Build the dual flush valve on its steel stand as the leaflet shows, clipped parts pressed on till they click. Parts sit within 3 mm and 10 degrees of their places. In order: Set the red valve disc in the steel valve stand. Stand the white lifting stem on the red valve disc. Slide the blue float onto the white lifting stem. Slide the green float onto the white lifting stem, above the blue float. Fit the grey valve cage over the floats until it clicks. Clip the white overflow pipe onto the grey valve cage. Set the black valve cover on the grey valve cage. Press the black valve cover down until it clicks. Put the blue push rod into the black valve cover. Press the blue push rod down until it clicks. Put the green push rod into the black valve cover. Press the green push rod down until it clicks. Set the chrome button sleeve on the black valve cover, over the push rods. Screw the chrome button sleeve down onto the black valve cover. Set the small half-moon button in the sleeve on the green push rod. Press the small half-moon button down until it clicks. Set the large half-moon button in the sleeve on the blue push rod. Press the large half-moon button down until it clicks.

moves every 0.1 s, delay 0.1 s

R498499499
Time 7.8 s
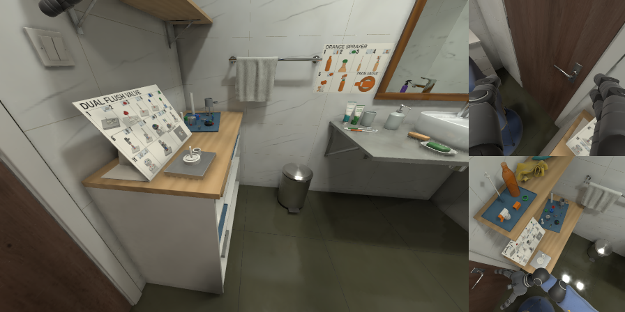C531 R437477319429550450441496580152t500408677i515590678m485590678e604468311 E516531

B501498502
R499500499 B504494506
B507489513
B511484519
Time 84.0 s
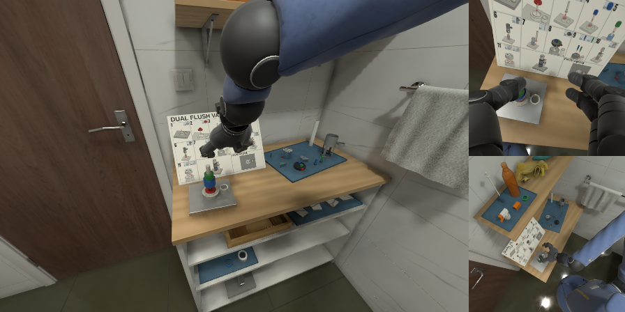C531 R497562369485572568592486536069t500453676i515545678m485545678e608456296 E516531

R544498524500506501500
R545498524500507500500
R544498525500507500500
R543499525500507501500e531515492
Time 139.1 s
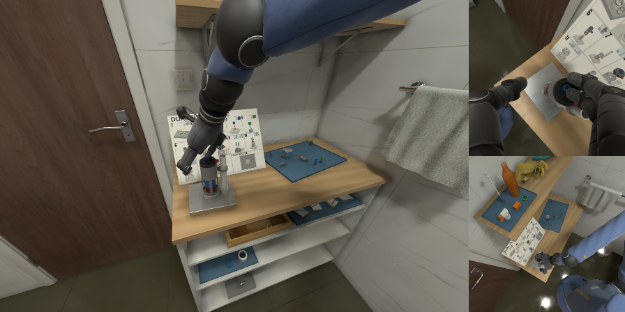C531 R471565353464586535545484588067t500455677i515544678m485546677e602453297 E516531

R499489499
R499487498m500494501e508499495
R499491498m500500499e505498496
Rm500503499e503501500
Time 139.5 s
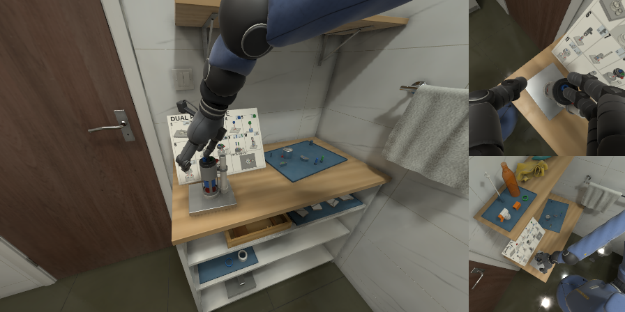C531 R471561352462587532545487588064t500455677i515544678m485539679e604453294 E516531

R499499500500500500500m500504499
hold
R499497499t500505500i500496500m500495500
R501489497t500512500i500488500m500488500
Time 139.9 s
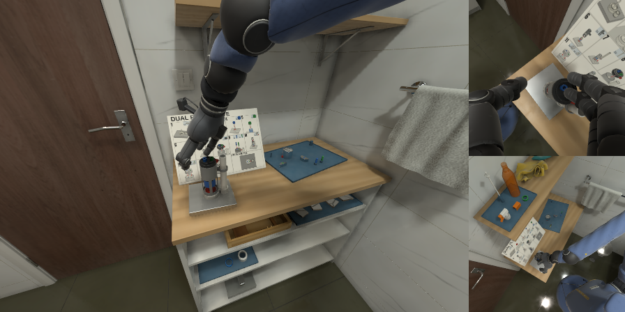C531 R471560352462587531545488588066t500455677i515544678m485543678e604453294 E516531

R506480497t500512500i500488500m500488500
R519484502501503500500t500507500i500493500m500499500
R532494508502506499500t500509498i500493499m500493499
R541503513503508499500t500504500i500496500m500496500
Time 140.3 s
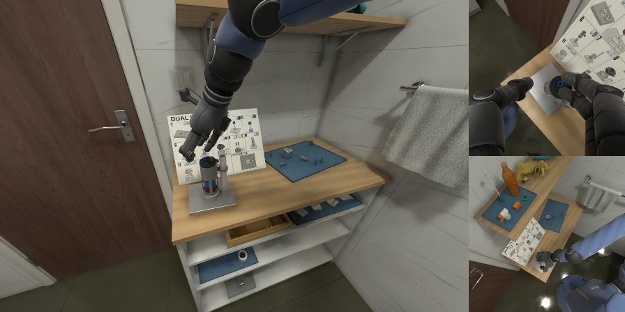C531 R477555353463587534548487587044t500466677i515533678m485533678e611452289 E516531

R544507515504509499500t500509497i500493498m500491498e528505485
R546508516504510499500t500519494i500485496m500485496e527506485
R546507516504509499500t500499500i500499500m500501500e526507486
R546508516504509499500m500504501e526508487
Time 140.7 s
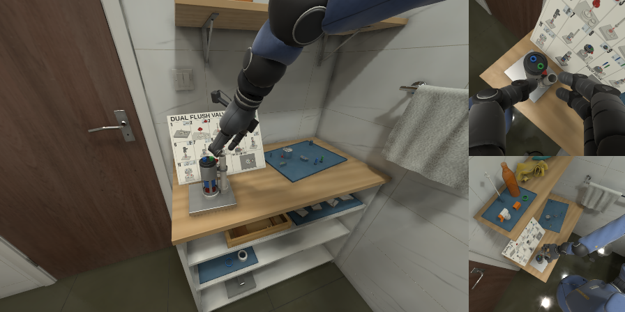C531 R497557360468585542559482579019t500480673i515522676m485522676e623455282 E516531

R546509516504510498500i500507502e524508488
R546509516504510498500i500504501m500503501e522509489
R545507516504510498500e522509489
R546507516503510498500e521510490
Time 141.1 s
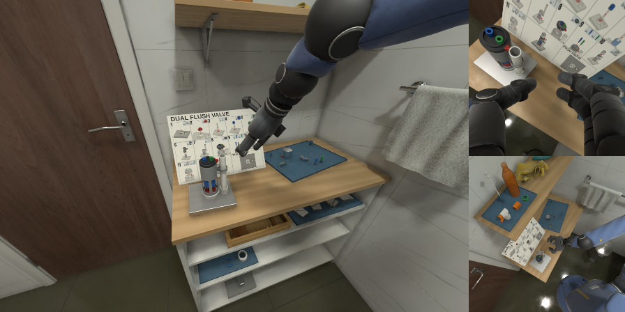C531 R518561367476582551569477569035t500470676i515528678m485528678e633459277 E516531

R545508516503509498500e520510491
R545509518504510498500e518510493
R545511519504511497500e515510496
R542512521504511497500e511510500
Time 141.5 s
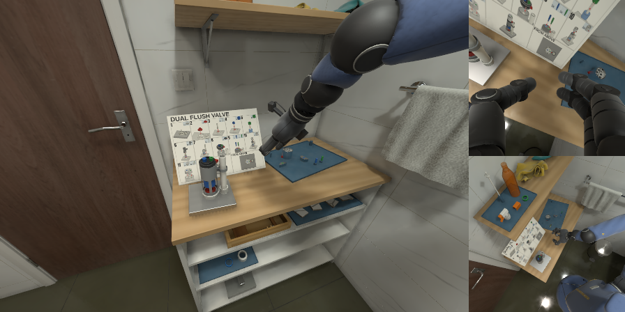C531 R538566375485580558577473558035t500470676i515528678m485529678e641463274 E516531

R541513523504511497500e508510503
R540514525504512497500e505509507
R539515526503513497500e502509511
R538515526503513497500e500509513
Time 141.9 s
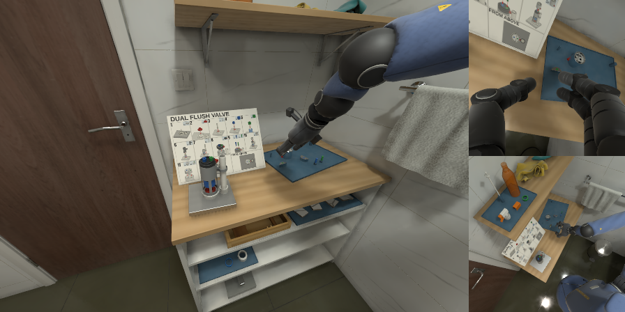C531 R557572386498578563584468543036t500470676i515528678m485528678e643467276 E516531

R538515526504513496500e499509514
R539515526504512496500e498509515
R538515526504512496500e498510516
R539514525503510497500e502512514
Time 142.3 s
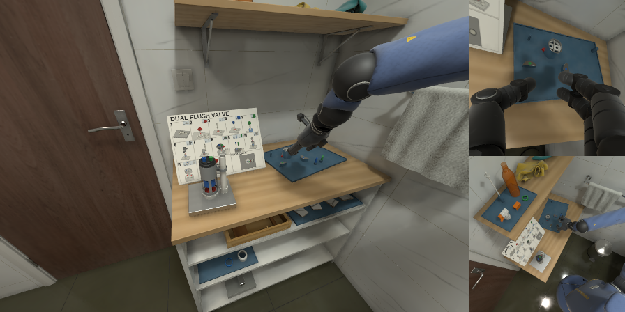C531 R575579397512575565589463526036t500470676i515528678m485528678e643470281 E516531

R540514525502508497500e514525513
R539513523502506498500e523534511
R537514520502505498500e520530507
R529509516502504498500
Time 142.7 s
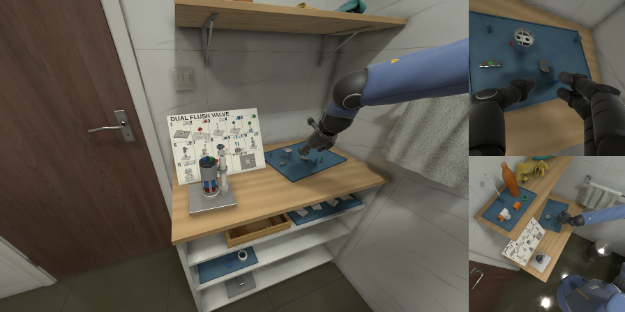C531 R593586407522573565590460515036t500470676i515528678m485528678e650481285 E516531

R520505512
R509502507
hold
hold
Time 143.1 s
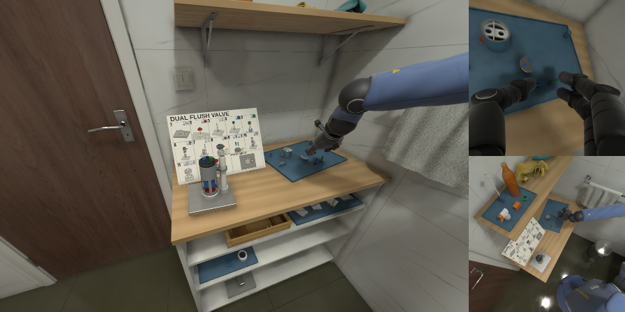C531 R601588412524572565590458512036t500470676i515528678m485528678e651484285 E516531

R499498499
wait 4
R499498499
hold
hold
hold
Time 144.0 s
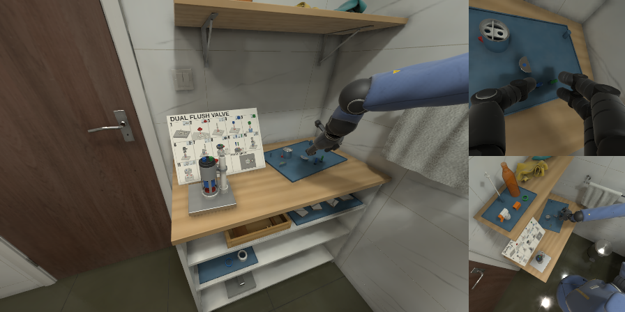C531 R601588412525571565590458512036t500470676i515528678m485528678e652484285 E516531

R499505502t500504500i500495500m500495500
R500511504500501500500
R501515505i500495500m500495500
R501515505t500504501i500495500m500495500
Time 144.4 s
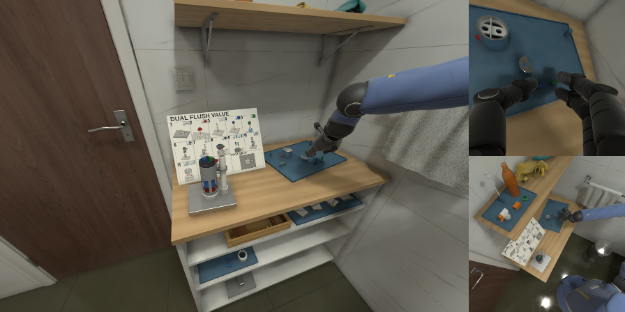C531 R602592413525572565590458511028t500474676i515524678m485524678e651486288 E516531

R500513504t500504501
R500512504t500500501i500499500m500499500e506517508
R500511504t500507497i500494498m500494498e509522508
R501510504t500501500i500499500m500499500e510522506
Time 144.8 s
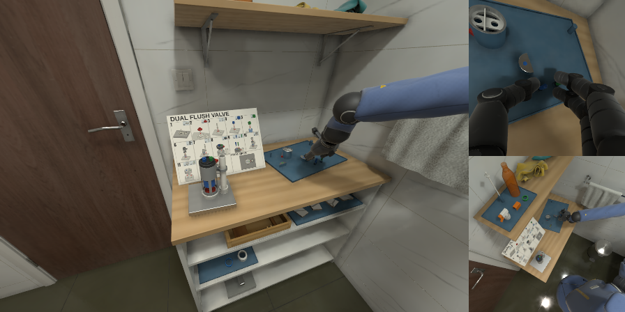C531 R602599415525572565590458511021t500477677i515521678m485521678e653492291 E516531

R501509503500500500500t500501500e506516505
R500507502i500502501m500502501e503510504
R499503501e502507503
hold
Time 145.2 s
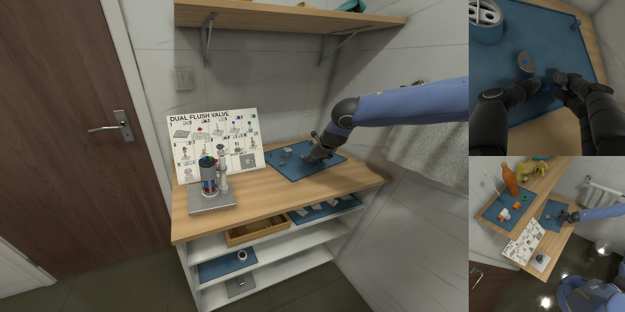C531 R603602417525572565590458511019t500478677i515520678m485520678e654496293 E516531

hold
hold
Rt500512499m500486497
hold
hold
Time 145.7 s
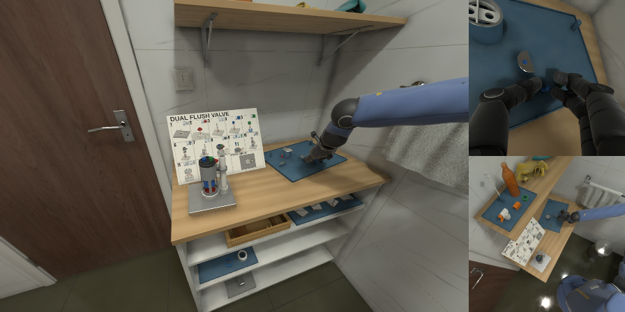C531 R603602417525572565590458511007t500486676i515520678m485512676e654496293 E516531

Rt500505499
Rt500507498m500491497
Rt500509497m500487496
Rt500511497m500484495
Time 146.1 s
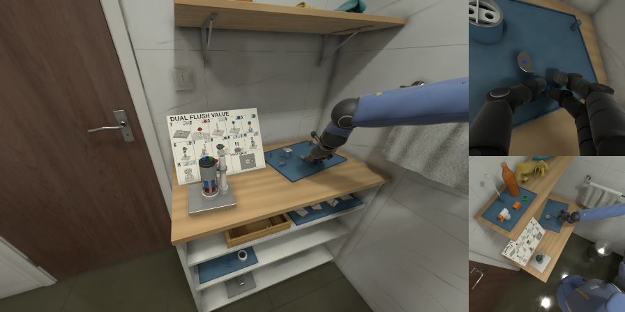C531 R603602417525572565590458511004t500488676i515520678m485510677e654496293 E516531

Rt500512496m500483494
Rt500513494m500481491
Rt500514492
hold
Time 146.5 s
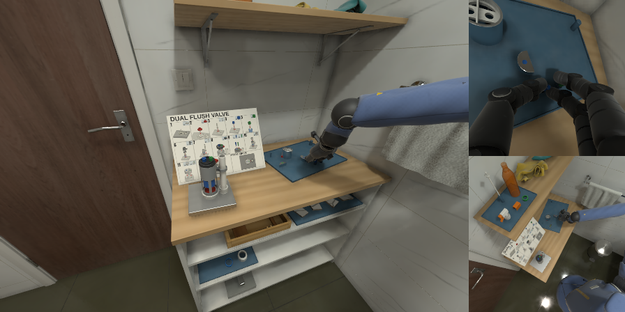C531 R603602417525572565590458511003t500489677i515520678m485509677e654496293 E516531

hold
R499488499
R498478499
R494473498500499500500
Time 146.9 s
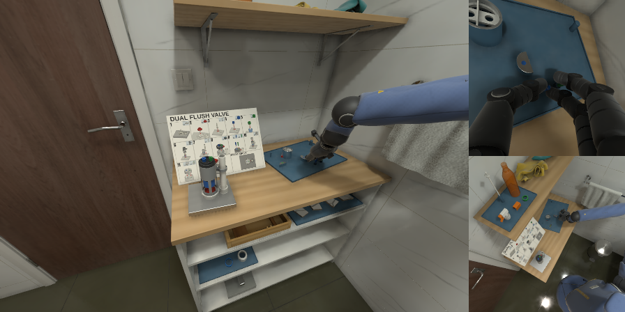C531 R603598416525572565590458511003t500490676i515520678m485509677e654494291 E516531

R488475497t500501500m500496497
R477478493500498500500m500493495
R466482490500496500500t500502499e489486502
R457483488500494500500t500505498m500489493
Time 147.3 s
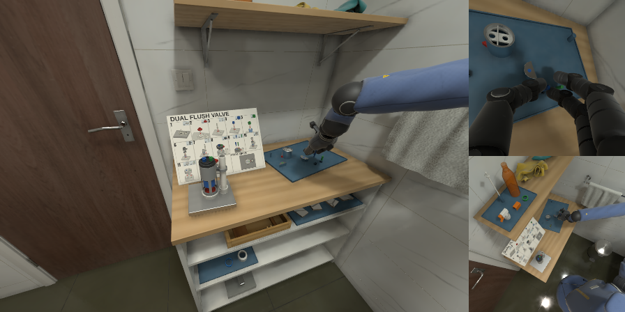C531 R594589414522572566590458515005t500487677i515520678m485509676e651489291 E516531

R453482486500494500500t500508496m500486492
R451482485500494500500t500510495m500484492
R451482486500494500500e481485507
R451482486499494500500e480484506
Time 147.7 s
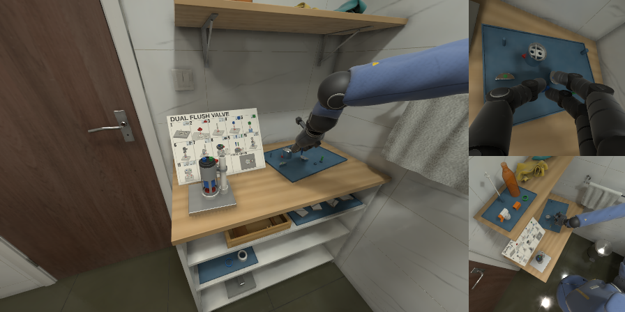C531 R573582408517571568588458523004t500487676i515520678m485507674e643481293 E516531

R451481486499494500500t500505499m500498502e480485506
R451482486500494500500t500507498m500496502e480486506
R452482486500493500500t500510497m500494502e480486505
R452483485500493500500t500512496m500490499e480486505
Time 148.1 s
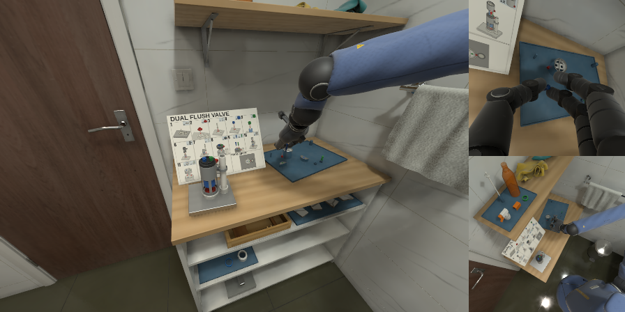C531 R553574403510572569585458531004t500489676i515520678m485511679e632473296 E516531

R452483483500494501500t500512495m500486494e479486505
R452482481500495501500t500511494e478486504
R453483479499495500500e477486503
R454484477499495500500t500499499m500495496e477486502
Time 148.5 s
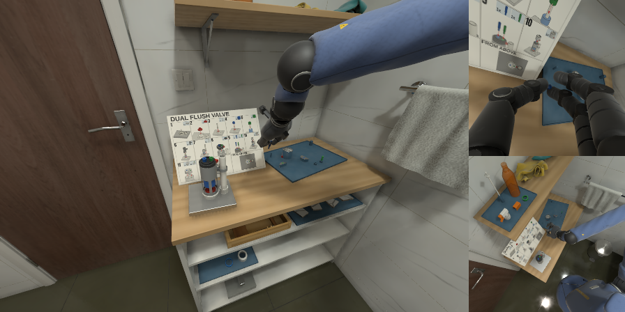C531 R532567395504572570583458538002t500491676i515520678m485511679e621466298 E516531

R455484476500495501500t500498500m500495496e477485500
R455485476500495501500t500498499m500494495e476485500
R454485475500495500500m500492495e474485500
R455485475500495500500t500504498m500490493e474486499
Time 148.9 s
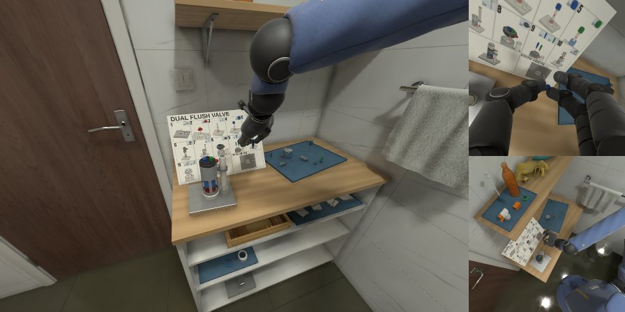C531 R513561385499572570580459543005t500487676i515520678m485509676e609458297 E516531

R455485475499495501500t500507498m500488493e474487498
R455484475499495501500
R455485475500495500500
R455488474500495500500t500506499m500498502
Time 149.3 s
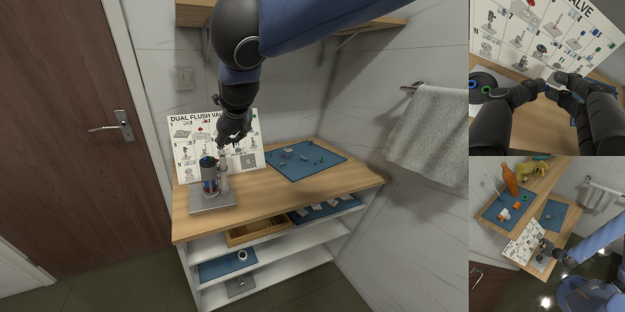C531 R494555374494572569577459549004t500487676i515520678m485507674e596451296 E516531

R456492473500495501500t500509498m500497502
R461497474500495501500t500512497m500494501e476492499
R468501477500495500500t500513496m500490499
R479506484t500512495m500485495
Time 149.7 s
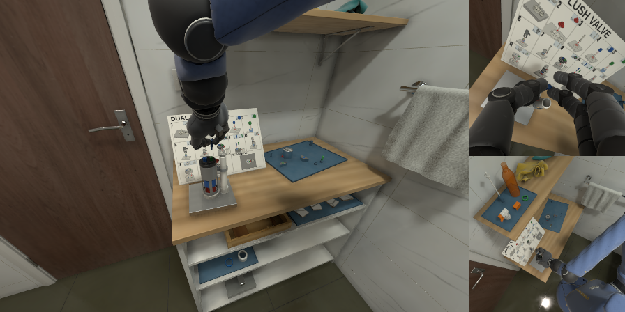C531 R477553364489571569574459554002t500491676i515520678m485512679e584447295 E516531

R489510492499498500500t500510494m500481491
R495508497
hold
Rt500497500m500495496
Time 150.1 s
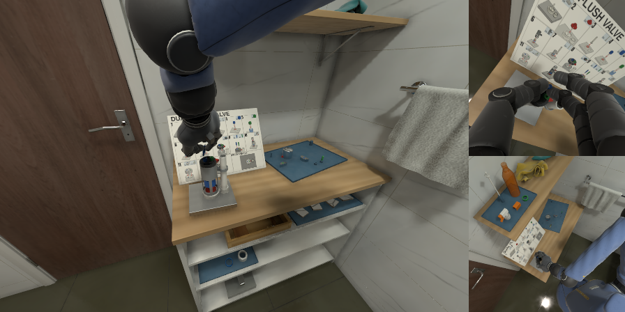C531 R475557362488572568573460556001t500491676i515520678m485510679e582447297 E516531

Rt500497500m500496496
Rt500497500m500496496
R498500499501500496500t500501499m500494495
R498500498502500493500t500505498m500491494
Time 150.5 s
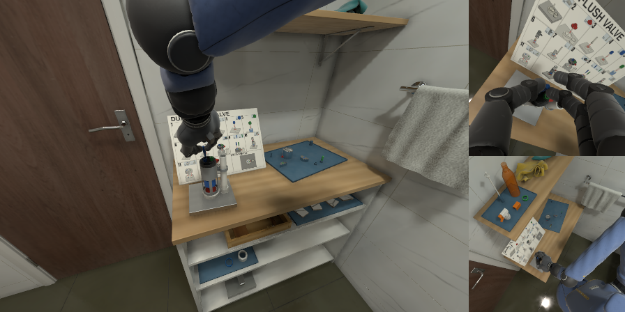C531 R475557362489572569572458555006t500486676i515520678m485509676e580447297 E516531

R496500497502500491500t500508497m500489494
R497500497502500491500
R498501497501500491500t500505499m500498501
R498501498501501493500t500507499m500498502
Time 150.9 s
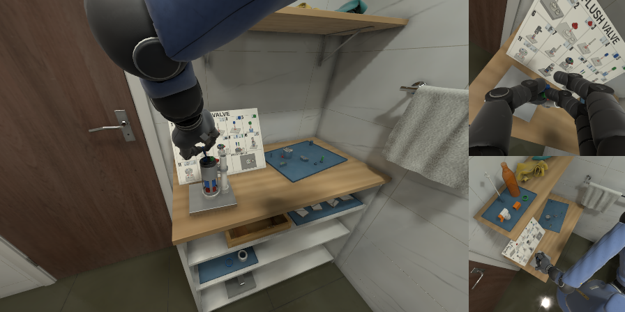C531 R474557361498571570566448555004t500487676i515520678m485508675e570443295 E516531

R498500499501501496500t500509498m500495502
Rt500510497m500492500
Rt500510496m500487497
Rm500483492
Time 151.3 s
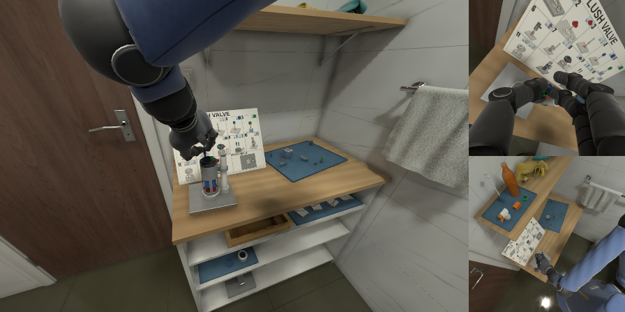C531 R474557361501571571564445554000t500495675i515520678m485507678e566442294 E516531

Rt500501498m500492494
Rt500497500m500498496
Rt500496501m500501498
hold
